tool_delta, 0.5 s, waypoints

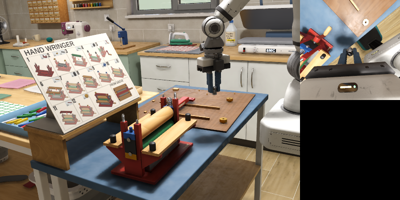R 214 340 1161, 1 100 0, 94 -1 35, 19. Base. Camera 528, -2 30 95, 100 6 0

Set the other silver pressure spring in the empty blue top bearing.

R420311452501500441497
